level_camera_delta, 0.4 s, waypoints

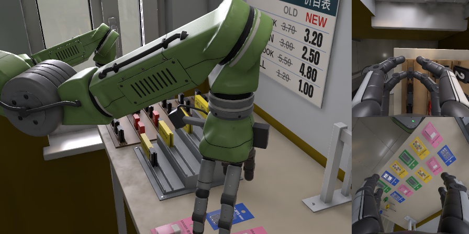R 68 378 455, 0 100 0, 39 0 92, 126, tips 18 -74 147, 18 74 147, -18 74 147, -18 -74 147. L -241 544 1145, -10 96 27, 94 -1 35, 22, tips 19 19 146, 18 -19 147, -18 -12 145, -18 13 145. Base. Camera 1429, -1 46 89, 100 2 0

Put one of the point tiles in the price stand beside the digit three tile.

Rm500500500 L501471498500500500501t500500500i500500500m500516492r500484493 B500500500
